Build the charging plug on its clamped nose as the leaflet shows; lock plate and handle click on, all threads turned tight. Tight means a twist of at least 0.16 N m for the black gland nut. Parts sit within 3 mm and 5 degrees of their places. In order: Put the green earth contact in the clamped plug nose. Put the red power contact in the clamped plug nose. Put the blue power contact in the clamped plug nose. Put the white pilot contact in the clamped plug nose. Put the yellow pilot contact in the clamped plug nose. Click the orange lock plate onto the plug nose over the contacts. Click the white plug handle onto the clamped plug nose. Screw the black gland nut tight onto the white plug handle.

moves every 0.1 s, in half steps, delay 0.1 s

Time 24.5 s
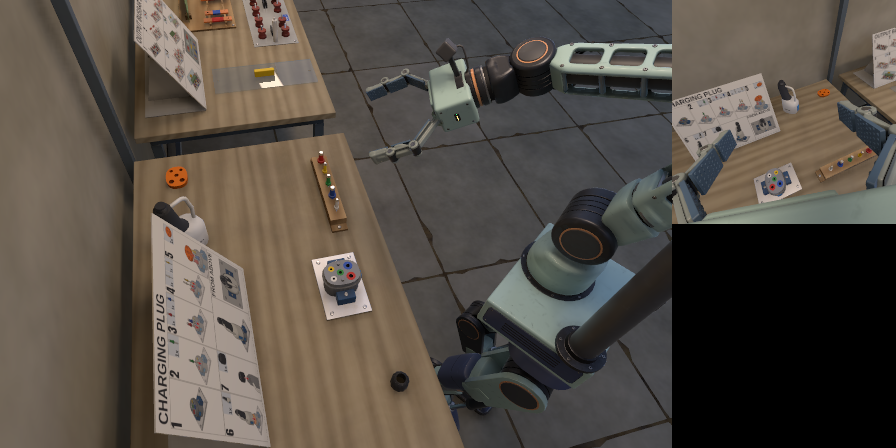C552 R521635413413549506500487599138e649578357

hold
Re506500507
Re512500518
Re518500524
Re518500526
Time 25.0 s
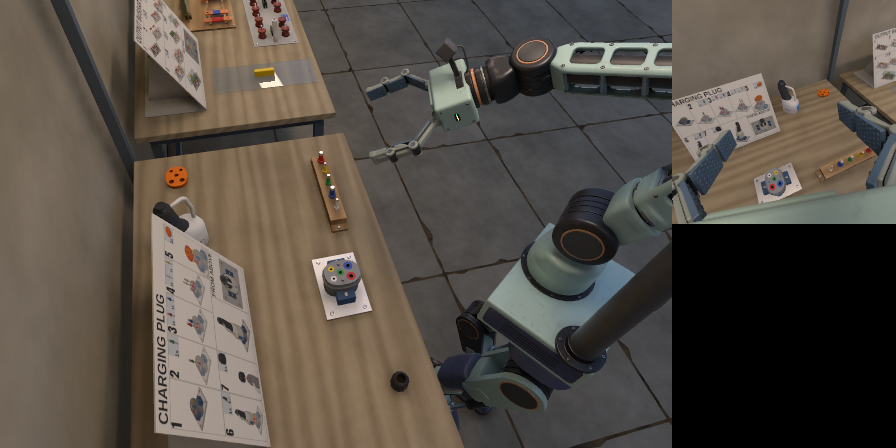C552 R521635413413549506500487599138e650578359

Re515500521
hold
hold
hold
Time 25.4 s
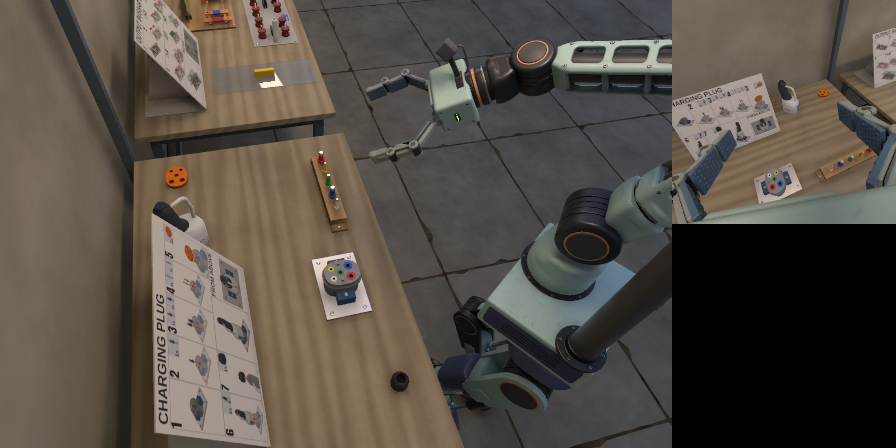C552 R521635413413549506500487599138e653578363

B500498505
B500494514
B500489524
B499484533
B499480542
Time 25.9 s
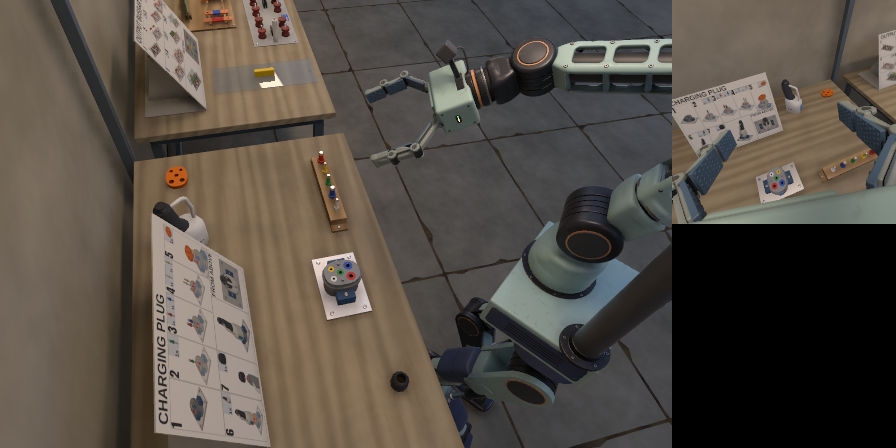C552 R521635410413549503496487599138e655578366

B500477550
B501474558
B501470565
B500468570
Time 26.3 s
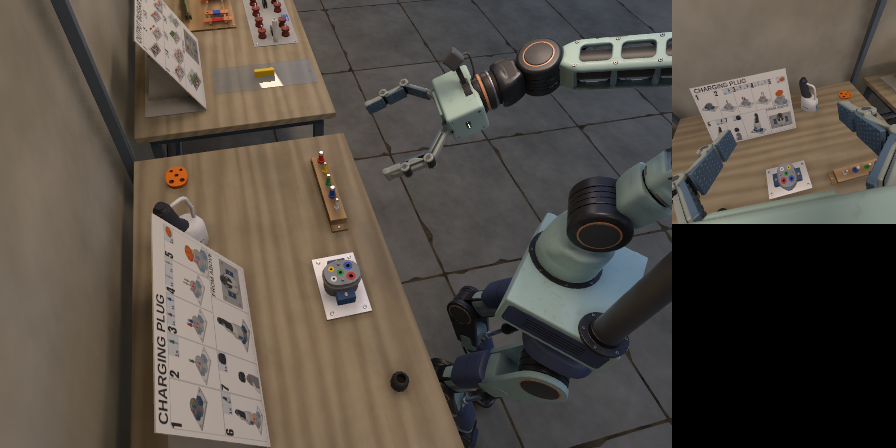C552 R523635402414549490482487597138e662578377

B500466574
B501465578
B501463581
B501463581
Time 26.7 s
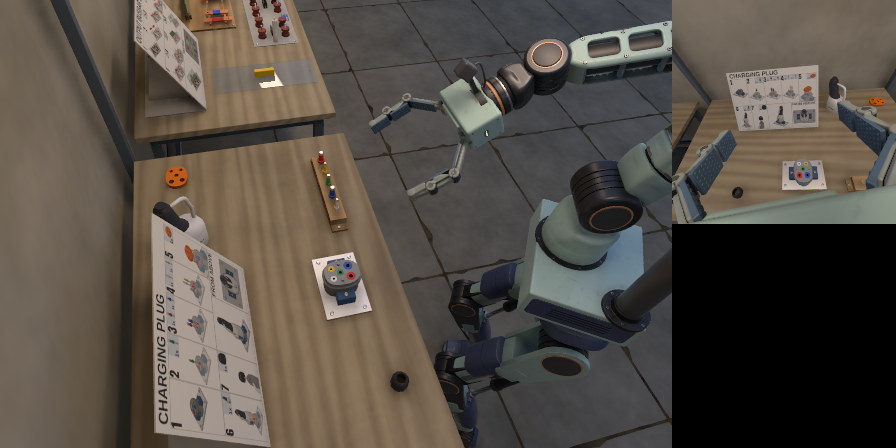C552 R529635389418549471460487591138e670578396

B501463580
B501464578
B501466575
B501468571
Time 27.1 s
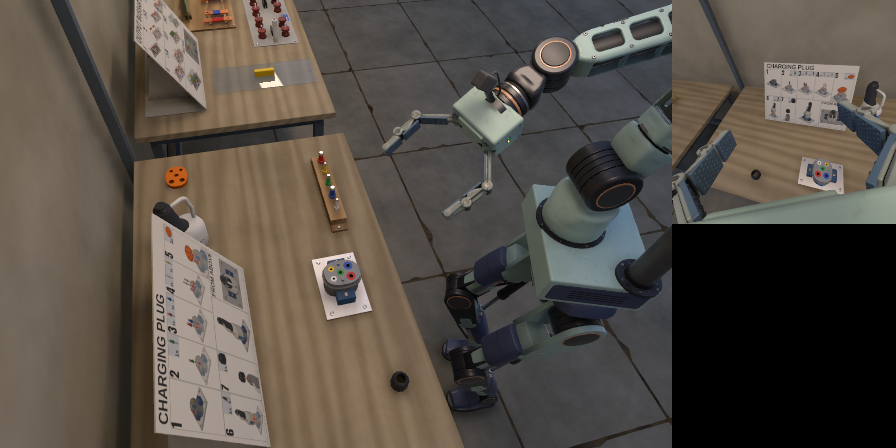C552 R538635377427549452440487579138e673578418

B500470567
B500473560
B500476552
B500479545
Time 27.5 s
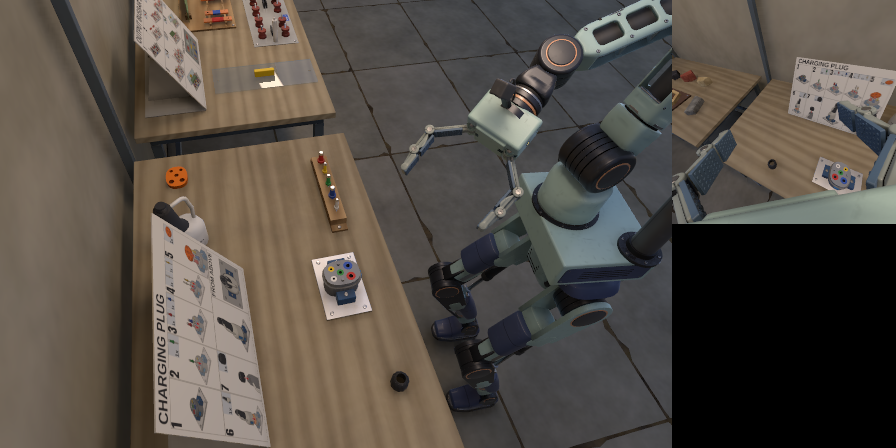C552 R548635369438549439425487565138e672578436

B500484536
B500488527
B500492517
B500497507
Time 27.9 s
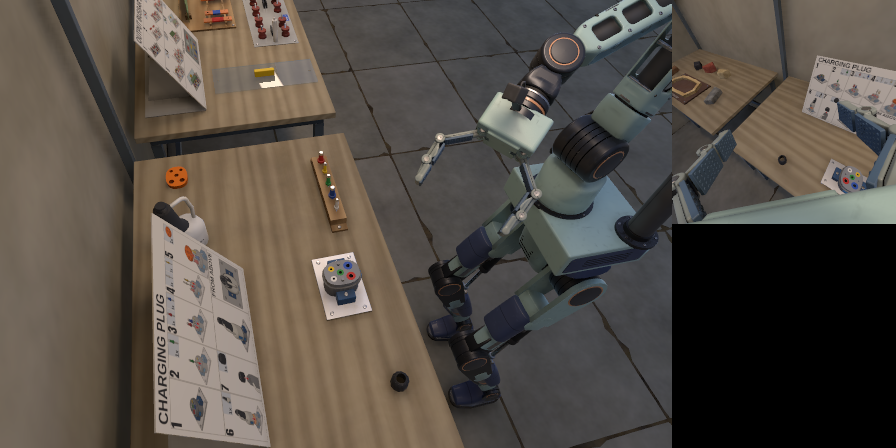C552 R554635365446549432418487556138e669578446

hold
hold
hold
hold
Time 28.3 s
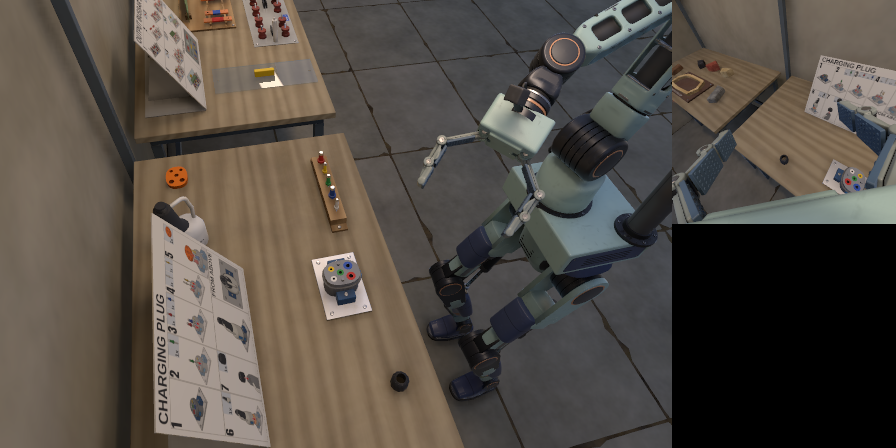C552 R554635365447549431417487555138e669578447

R481516516501506498460
R461534534502512494460
R446550550501516492460
R441560559502520490460
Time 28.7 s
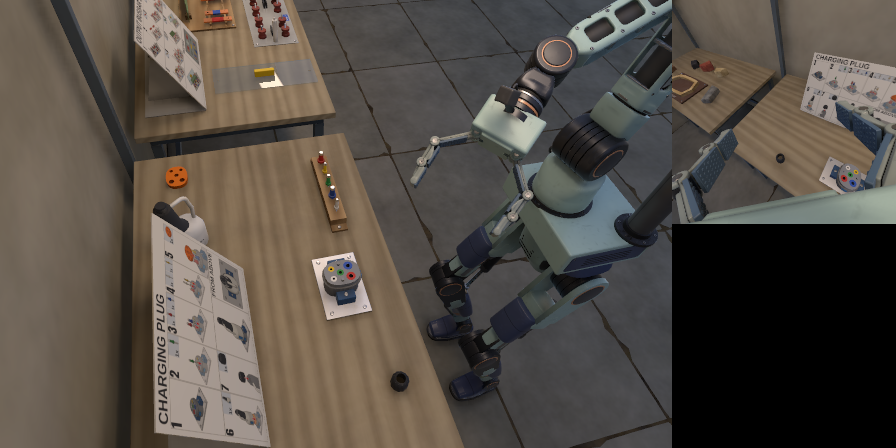C552 R550638368445551434419488558130e666577446

R441564565502522490460
R441564569502524490460
R445562571504524491460
R448564572504524491460
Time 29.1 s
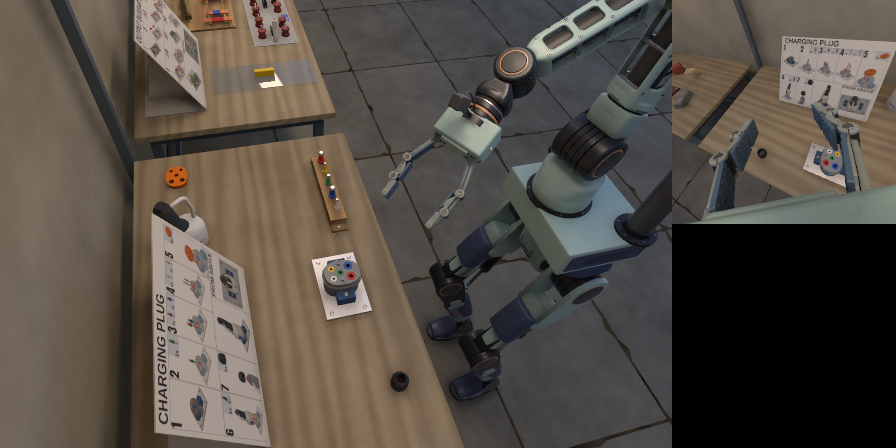C552 R537652382439555443429494570074e655573442

R452564574502524490468
R453566576502524490500
R457564578504522489500
R459566578504522489500
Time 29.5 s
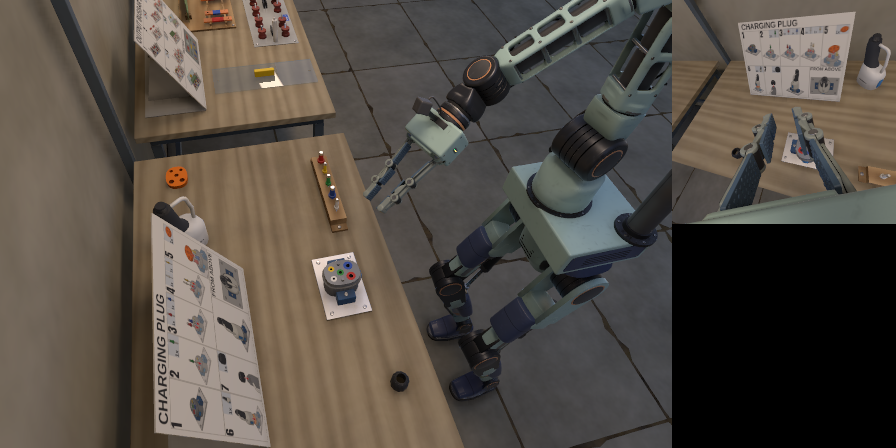C552 R527666398435561455441498581028e643571436

R462564582504524491500
R464566582504526491500
R466564581504524491500
R468564582502524490500
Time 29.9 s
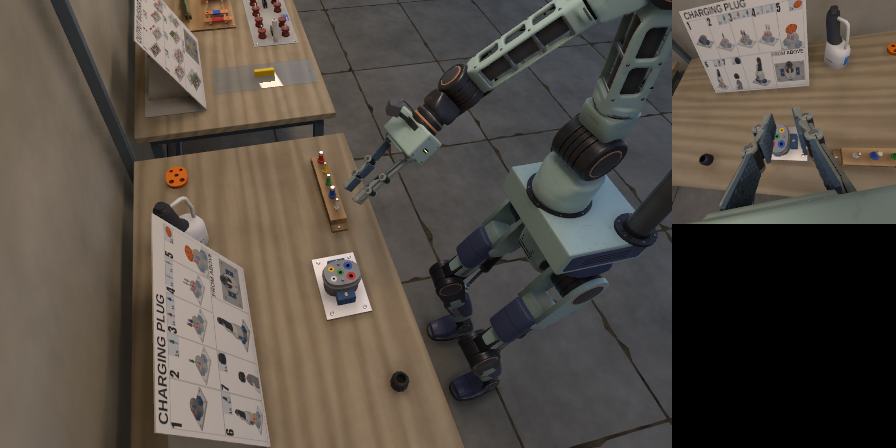C552 R519678413434566465454500589028e627572430

R474564584502524488500
R476564585504524489500
R480562585504522491500
R481562587504522491500
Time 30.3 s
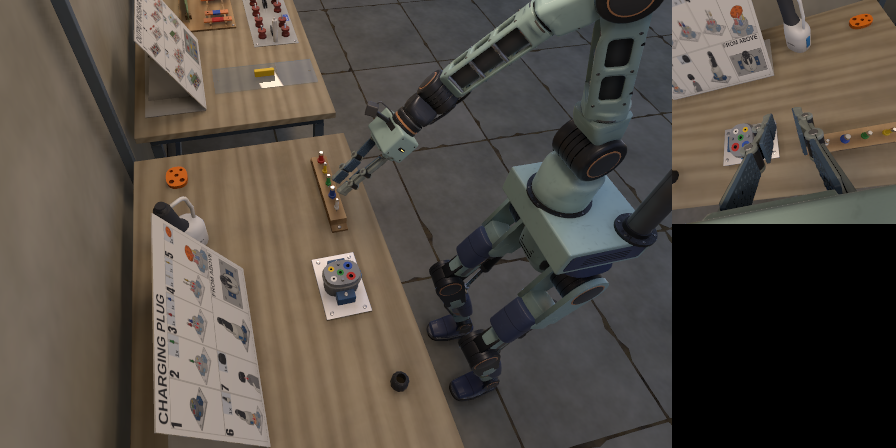C552 R512694434435573480472502596028e610576427

R484564590504524491500e426536493
R489564588504524491500e427538495
R491560589504522491500e432540504
R496556587502522490500
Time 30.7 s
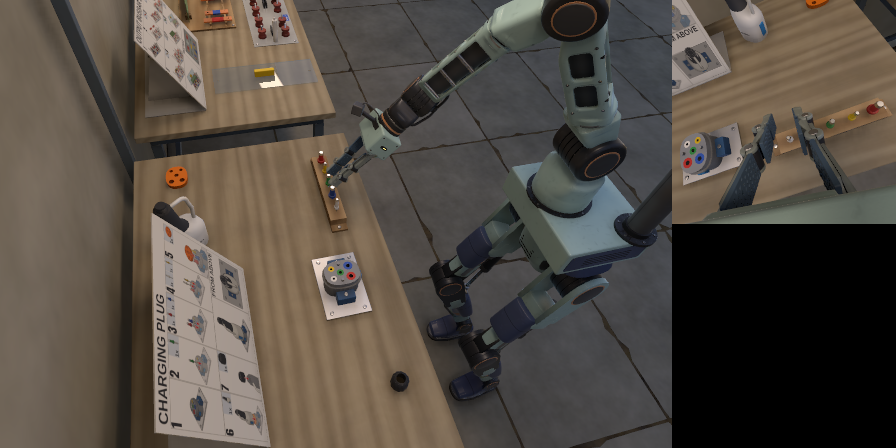C552 R509708453438578492488501599028e593584426

R500550573501518492500
R501536554502514494500
R501518530
hold
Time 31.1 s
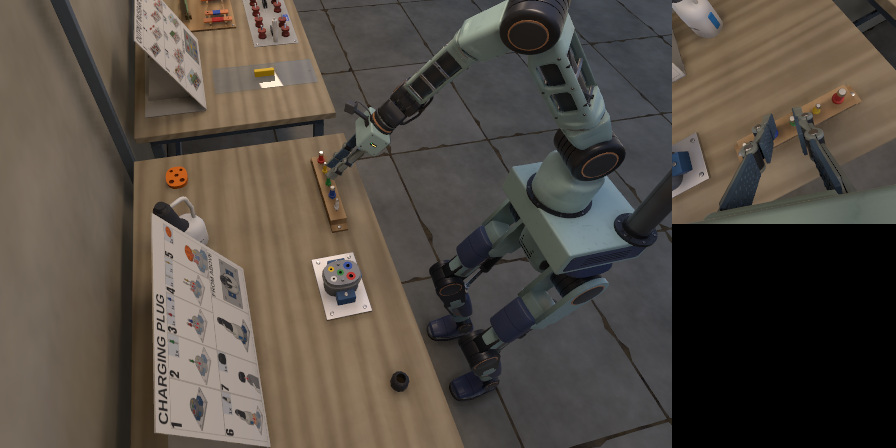C552 R508719469443582500501501600028e582591429

R500500500
hold
hold
R500500500
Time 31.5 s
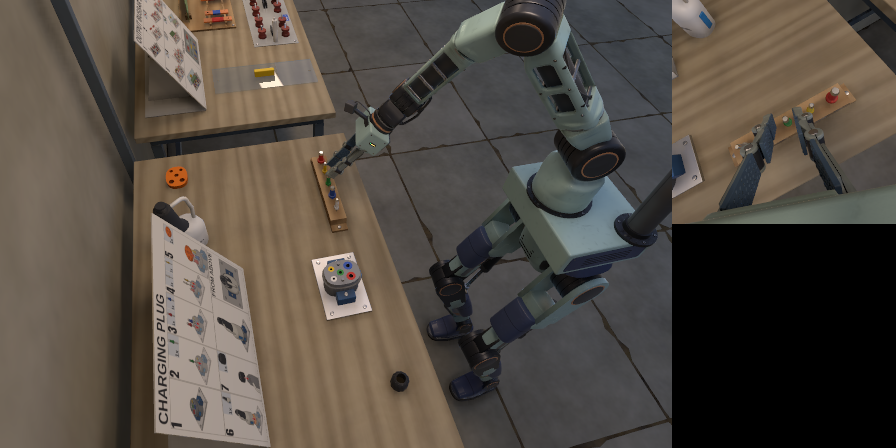C552 R508720470443582501502500600028e582592429

R500502500
R494514500501502498500
R489528500
R489534500
R497532501
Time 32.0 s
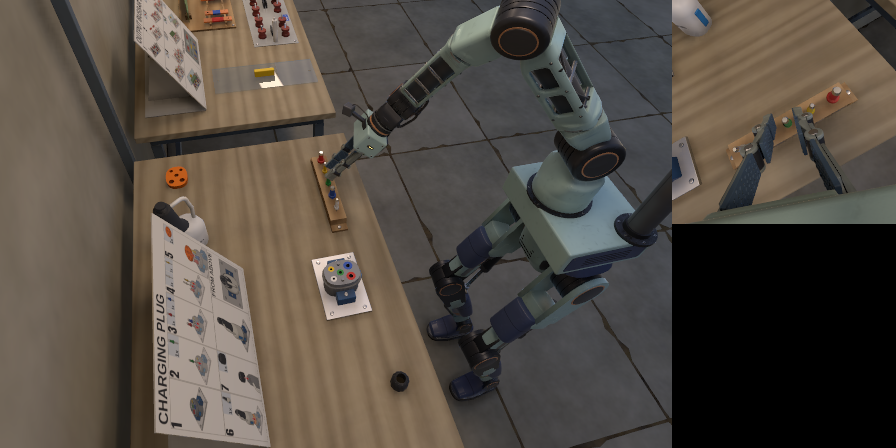C552 R507722470443582502503500600028e579594429

R500522500
R500512500
hold
hold
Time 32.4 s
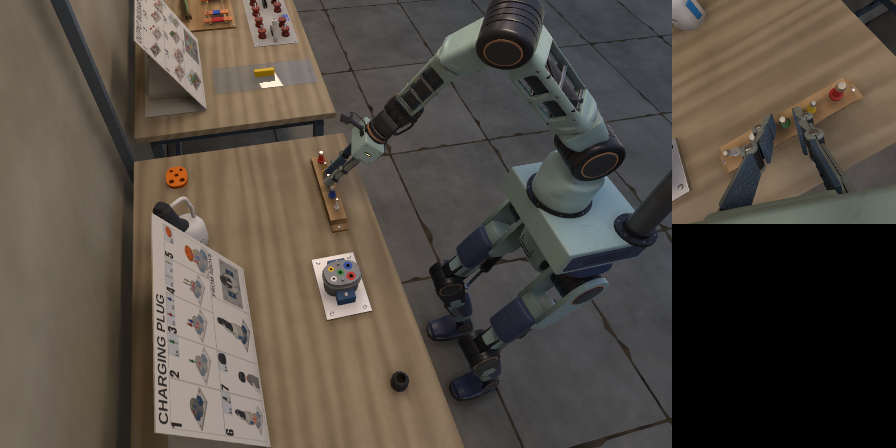C552 R506728470443582502503500600028e575598428

R500500500500500500472
hold
hold
hold
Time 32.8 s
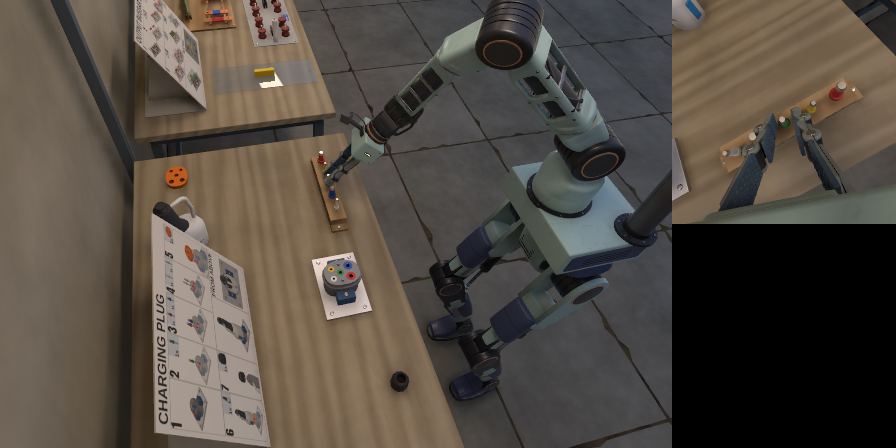C552 R506728470443582502503500600019e575598428

hold
hold
hold
hold
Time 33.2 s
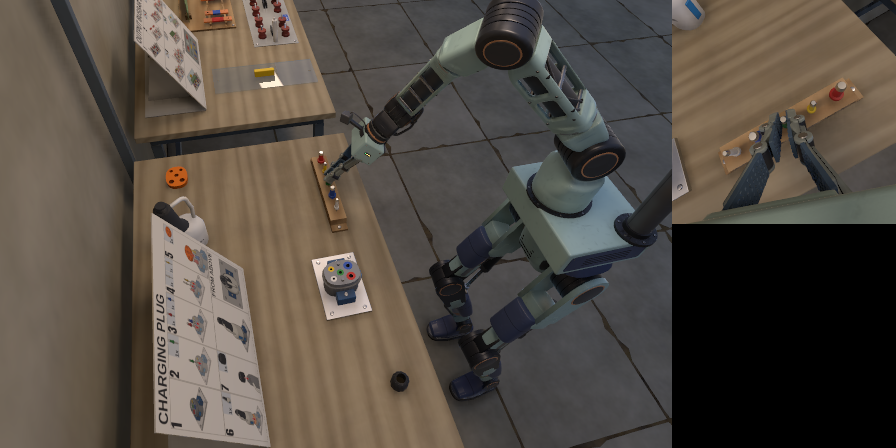C552 R506728470443582502503500600009e575598428

R500472500
R501444498
R502418490500498500500
R502408477
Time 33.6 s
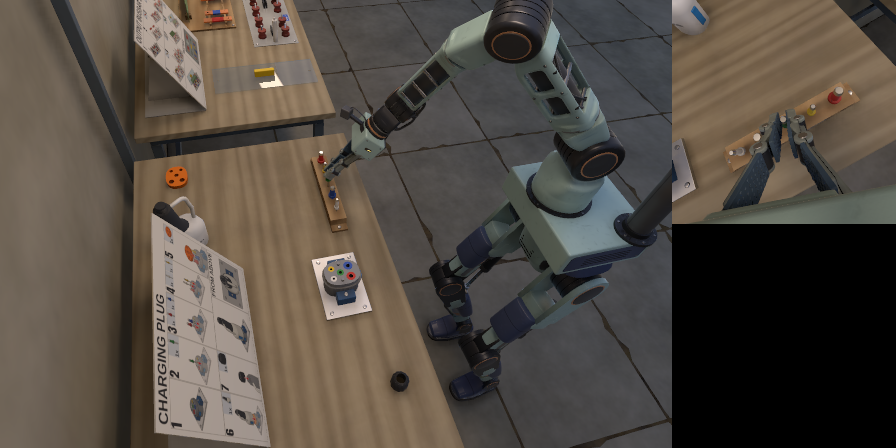C552 R506724470443582502503500600009e580594429

R504414450501494498500
R507428426501492498500
R508450407500490500500
R508472396500488500500
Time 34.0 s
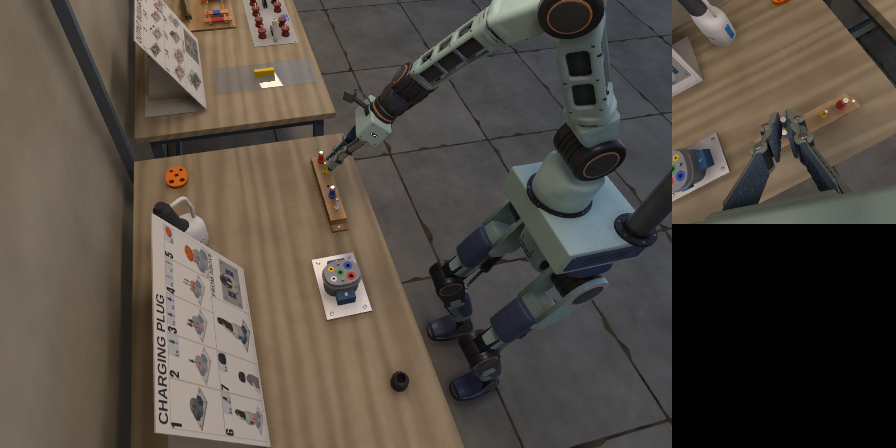C552 R507704460443582500499499600009e597582427

R508486391501486498500
R509494388499486497500
R511500388498486499500
R511504388500486500500
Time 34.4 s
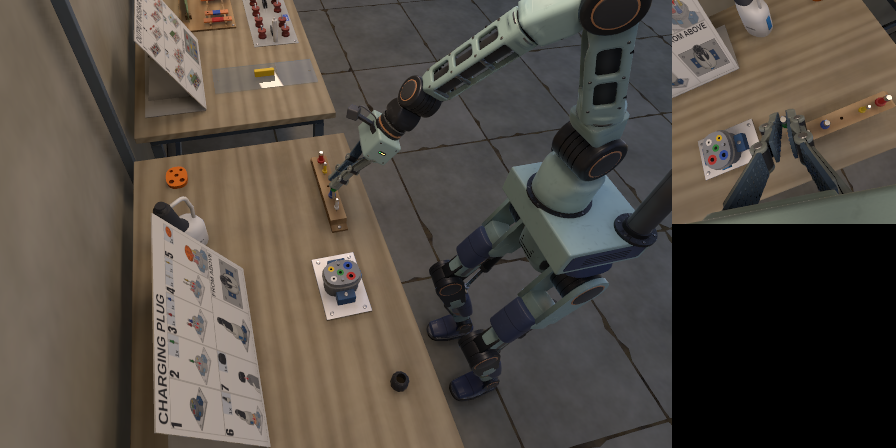C552 R509699440444583496491499600009e606578422

R511510388501486498500e509500467
R510516390499486497500e500504466
R508526391498486499500e487510472
R508536402500488500500e479514471
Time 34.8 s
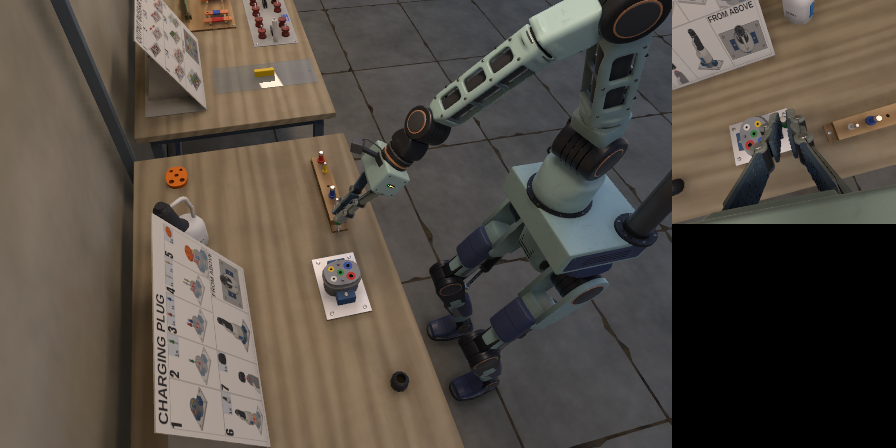C552 R511701415445583491481499598009e608578416

R507542428500492500500e476520456
R504540457499494502500e480524445
R500526478e487516461
Re496508483
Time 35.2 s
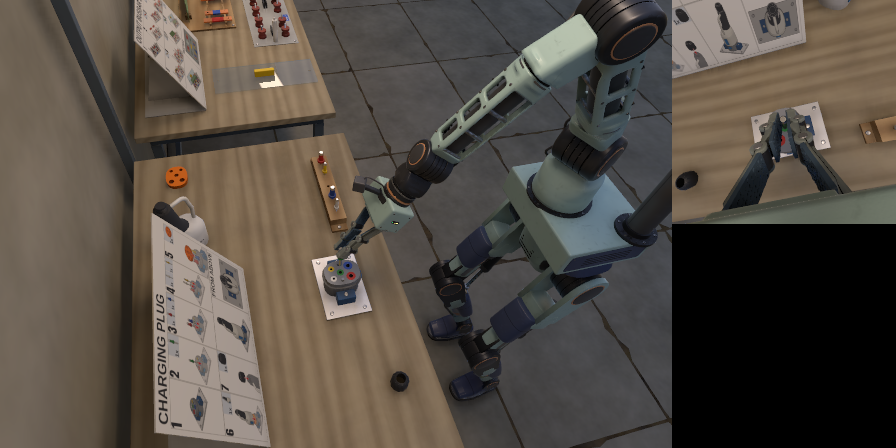C552 R513710396447583486473499596009e604582407

R500500500
hold
hold
hold
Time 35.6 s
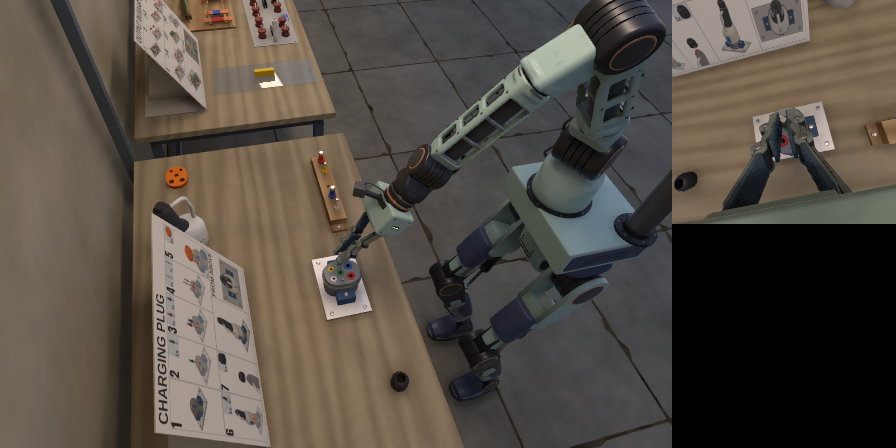C552 R513711395446583486473499596009e603583405

R503506499
R503510497
R503512499
R500514500
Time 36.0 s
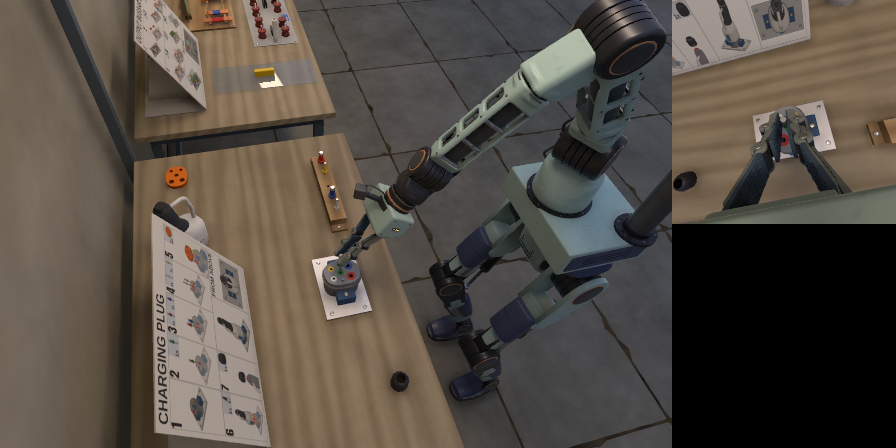C552 R513713395446583486473499596009e603584403

R500514500
R500512500
hold
hold
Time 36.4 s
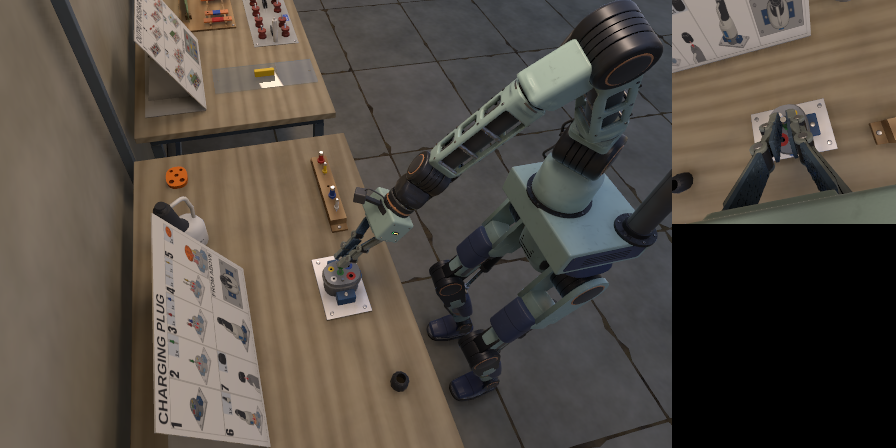C552 R514716395446583486473499596009e602586400

hold
R499512502
R499526502
R500528500
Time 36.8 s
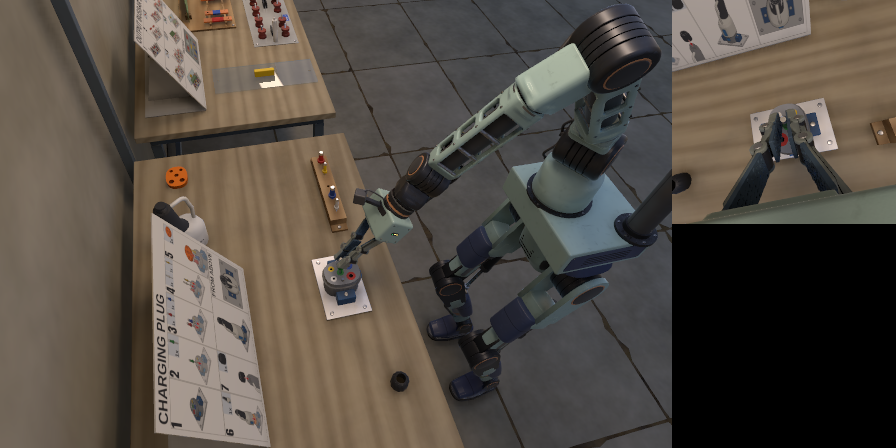C552 R514717395446583485473499596009e601586398

R500522500
R500512500
R500508500502500501510
R500504500502500501506
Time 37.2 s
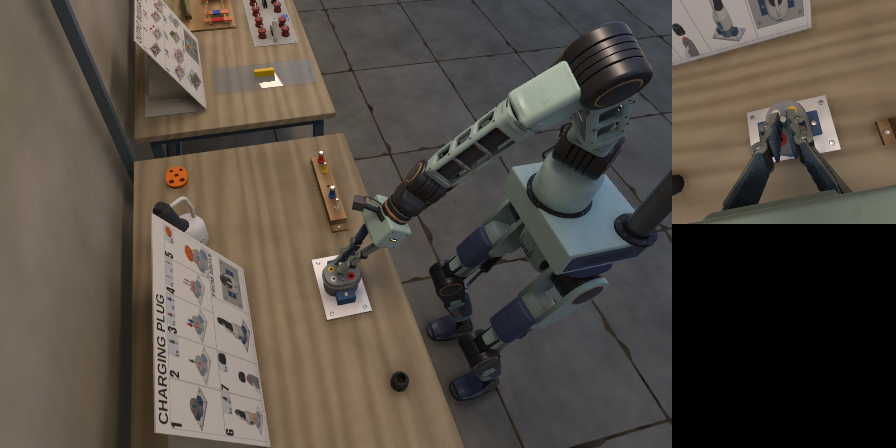C552 R514721395446583486473499596009e598590393

R500502500500500500500
hold
hold
hold
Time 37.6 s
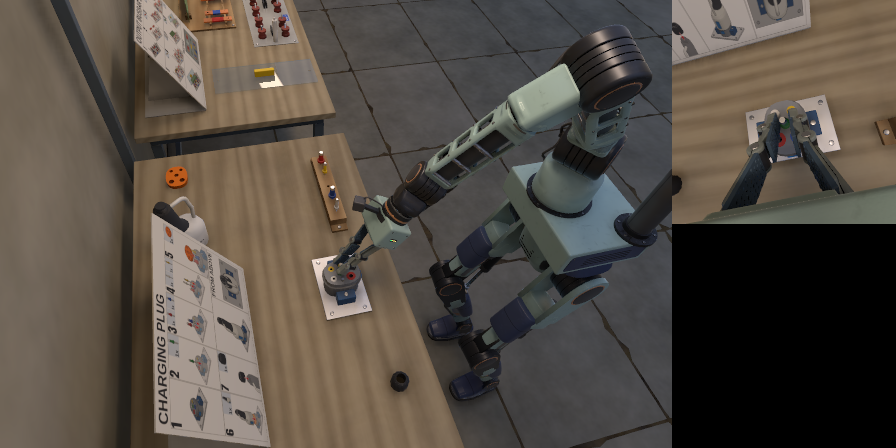C552 R514722395446583486473499596015e598591392

R501472498
R500448504500500500515
R496448537500504500500
R490466569500510500500
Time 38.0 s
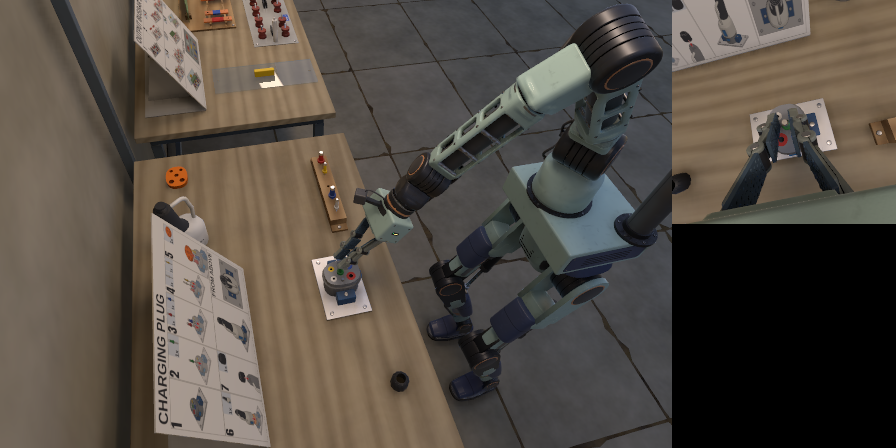C552 R514715396446583486473498596018e601586398

R486488591498512499500
R488502603500512500500
R487508606500514500500
R487508606500514500500
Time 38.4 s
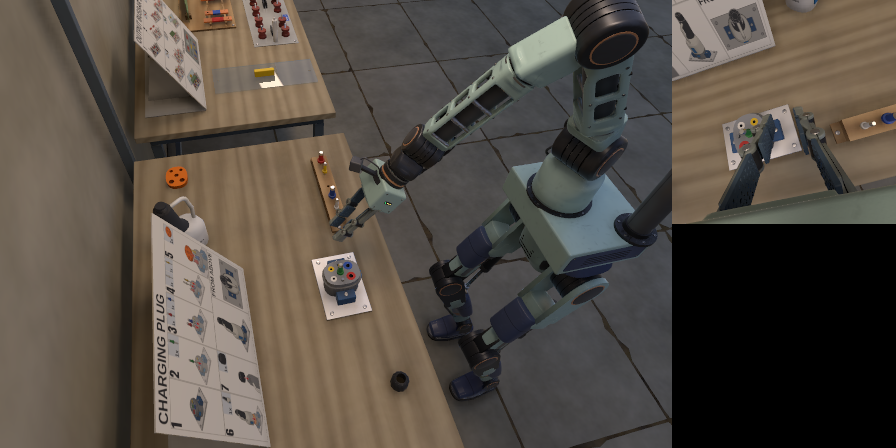C552 R511713416445583491482499598030e600583408

R486508608499514502500e466514517
R485508606499514502500
R485508604500514500500
R487508606500514500500
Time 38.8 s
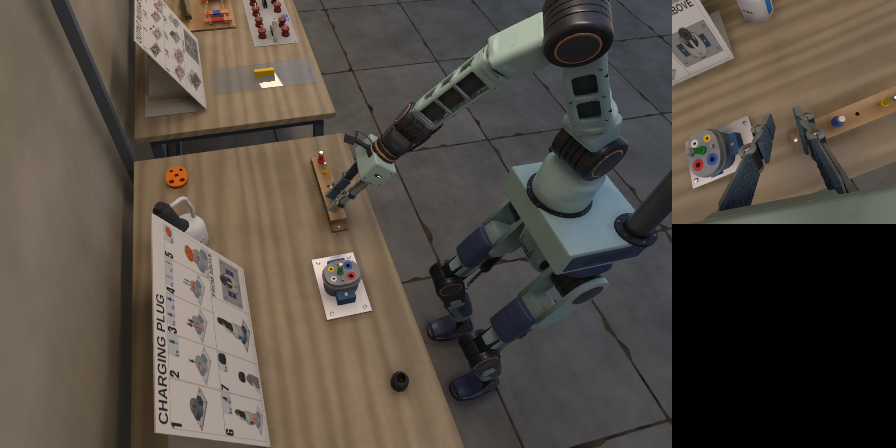C552 R508714439444583496492500600030e593586413

R487508606502514501500
R485508606502514501500
R485508606500514500500
R487508606500514500500e462528532
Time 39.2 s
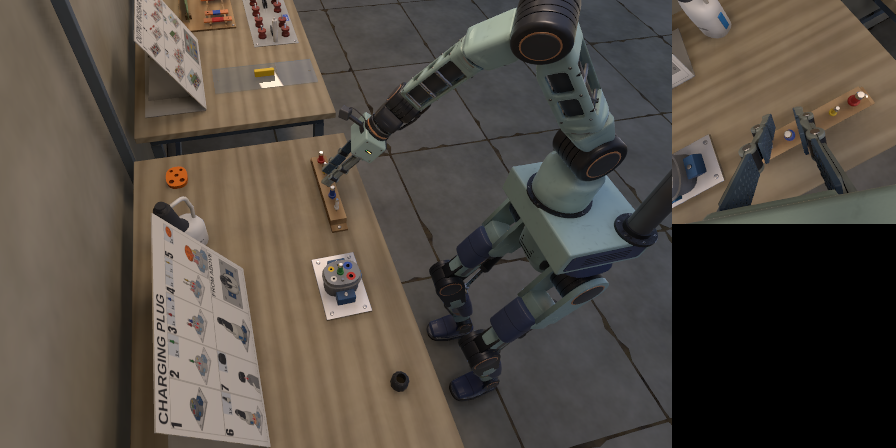C552 R505716463444583502502499600030e585590421

R487506606501514503500
R486506602501514503500
R490506586500512500500
R493506562500508500500
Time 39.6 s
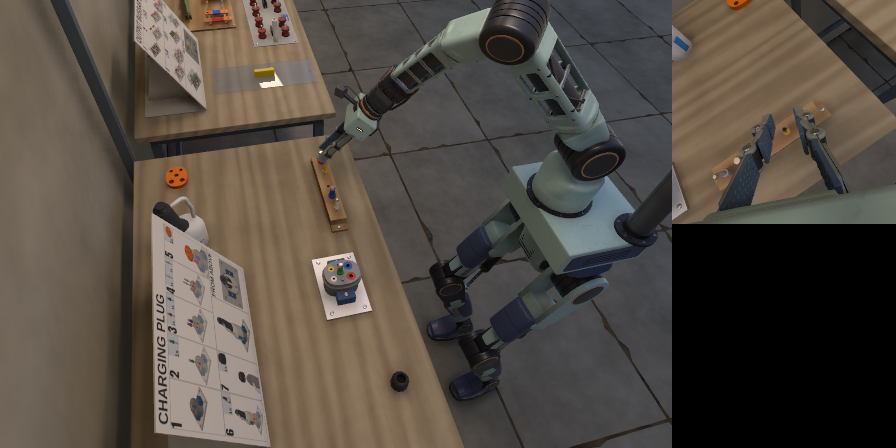C552 R502718485444582507512500599030e577596429

R496502533
R498500512
hold
hold
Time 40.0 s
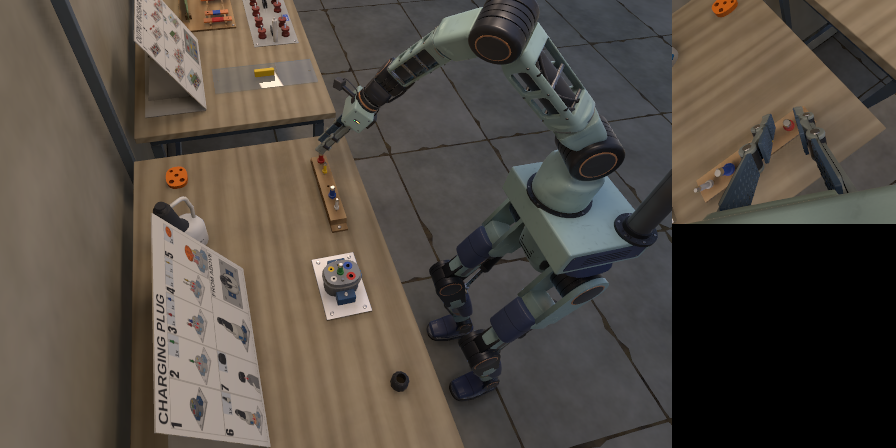C552 R501718492444582508515500599030e574599433

R499518502
R499534502502500501500
R498542499
R500536500
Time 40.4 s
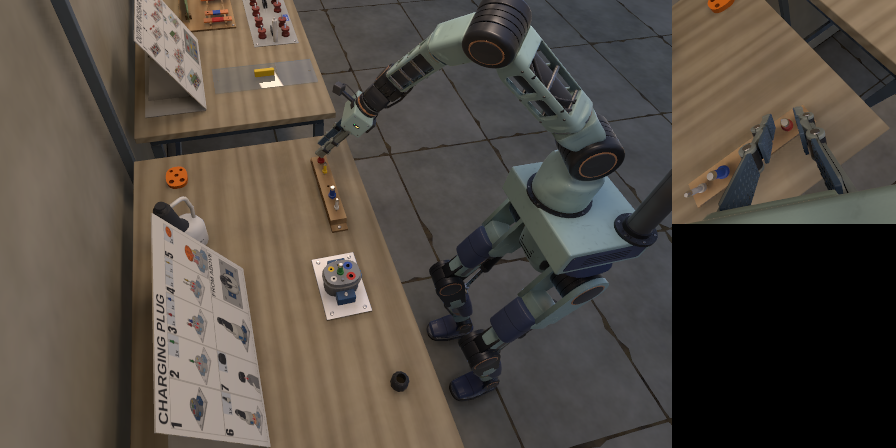C552 R501723492444582509515499599030e572601434

R500524500
R500512500
hold
R500500500
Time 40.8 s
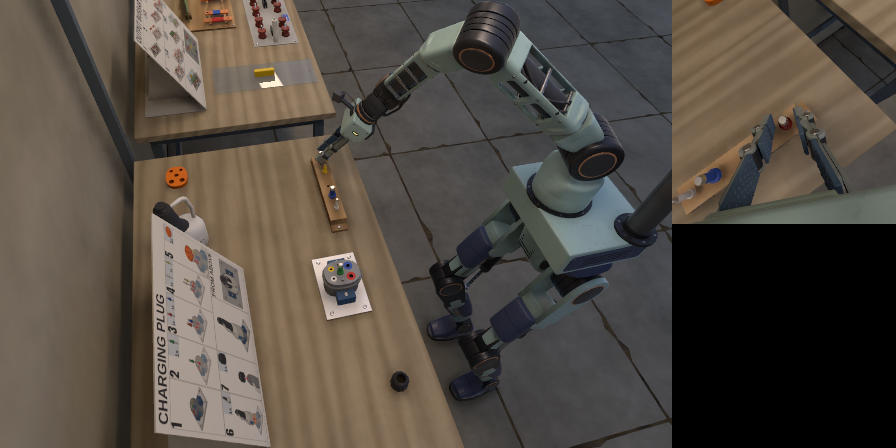C552 R501728492443582509515499599030e569605434

R500500500500500500469
hold
hold
hold
hold
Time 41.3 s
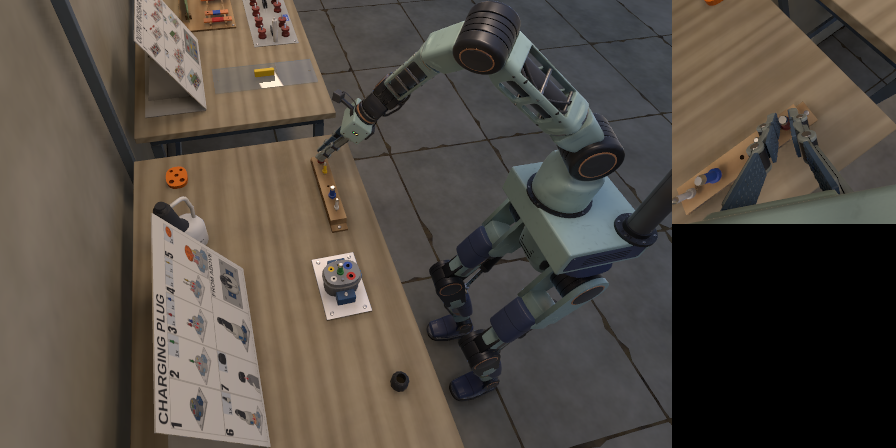C552 R501728492443582509515499599016e569605434

hold
hold
hold
R500474500e512486492
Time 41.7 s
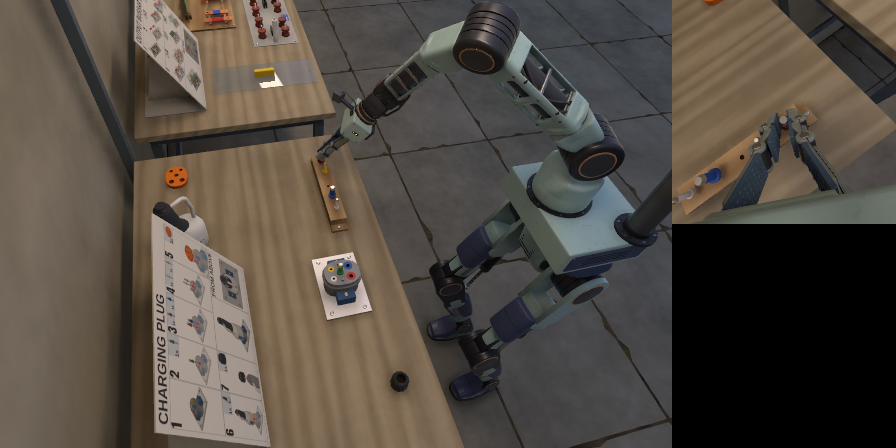C552 R501728492443582509515499599012e569605434

R501444498
R501416496
R502406490
R507410466498496499500
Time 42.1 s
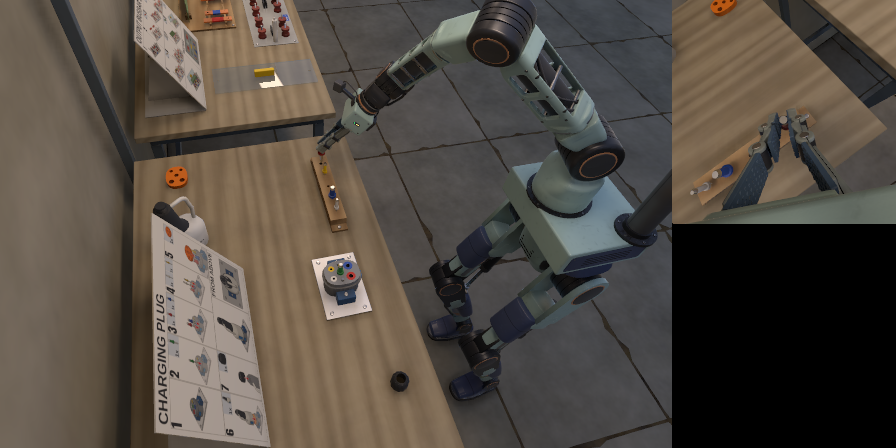C552 R501717491443582509515499599012e575598433

R512426436498492499500
R517456412500490500500e558458460
R517484395501486498500
R519498389501486498500
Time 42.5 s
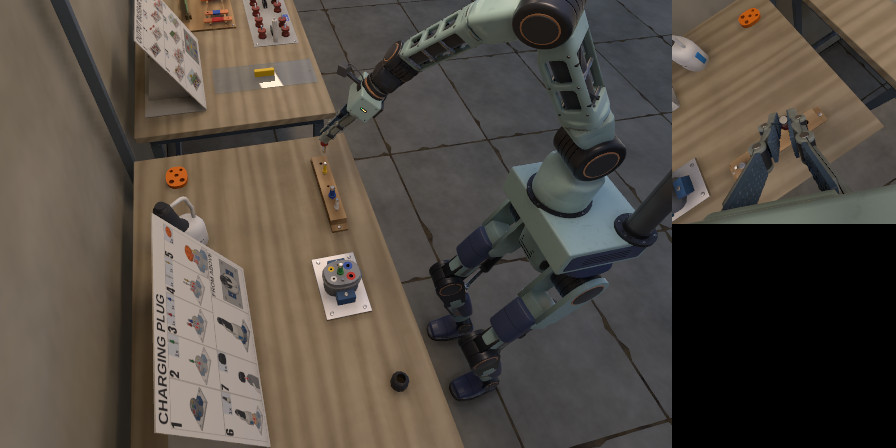C552 R503702482443582507511500599012e589587426

R520502392500486500500
R520502392500486500500
R519502389499486497500
R519502389499486497500
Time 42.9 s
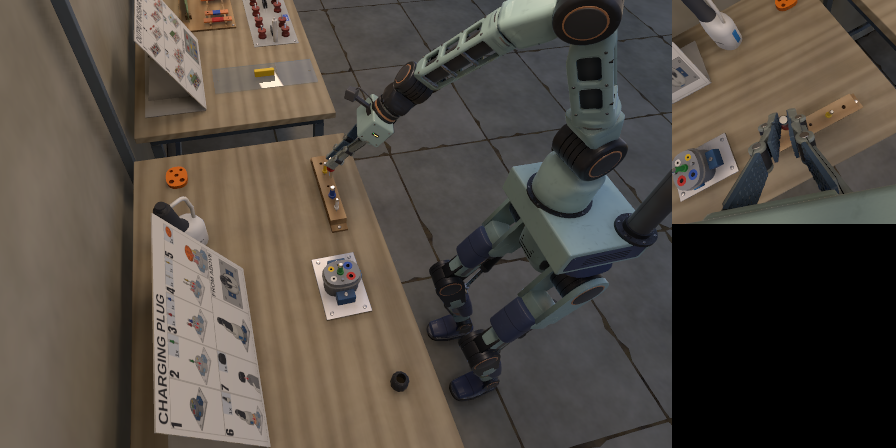C552 R508701455443582501500498600012e599581421

R520502392500486500500
R522502393500486500500
R521500390499486497500
R519500389499486497500
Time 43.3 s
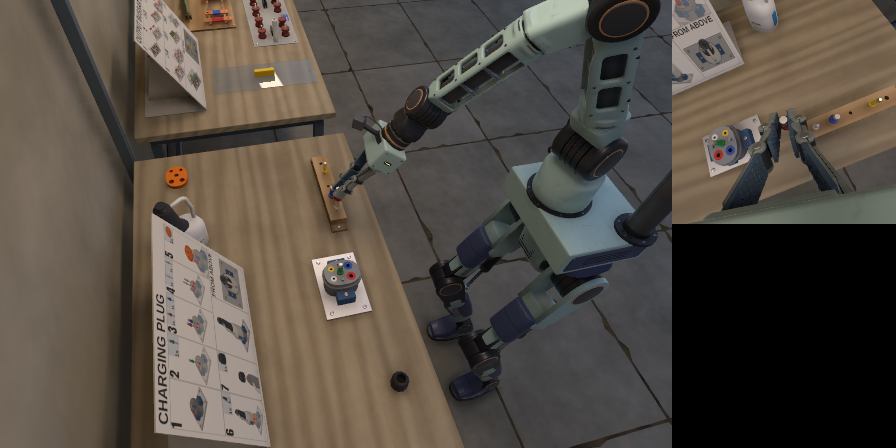C552 R512702431443582496490498599012e607578418

R521502390500486500500
R521502390500484500500e519498478
R520502394498486499500
R515516411498488499500
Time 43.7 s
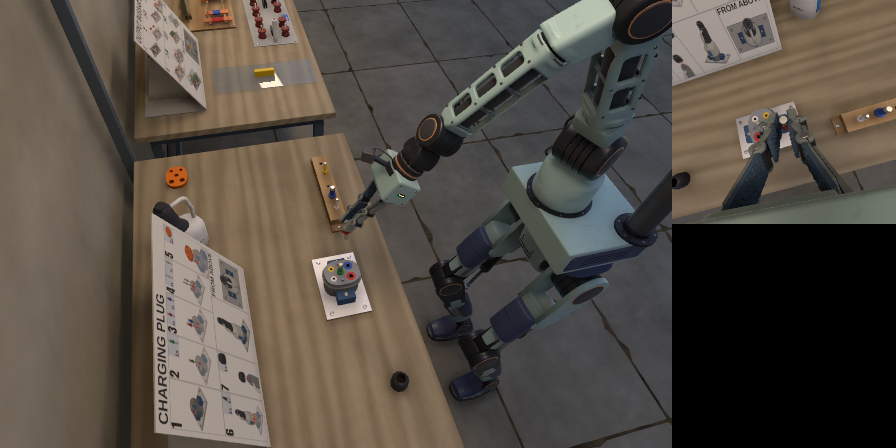C552 R517702407445583490479498598012e612577414

R513532434499492497500
R506546464500494500500
R501546487
R497526501
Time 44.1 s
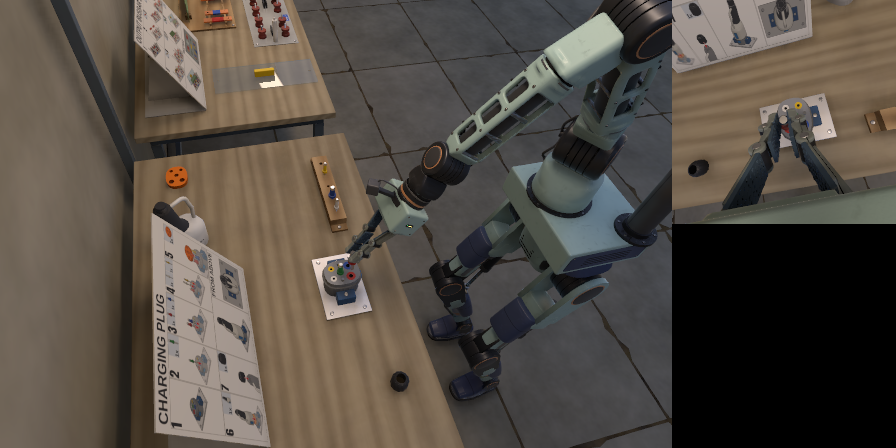C552 R519707393447584486473499596012e610580403

R499510504
hold
hold
R504504501
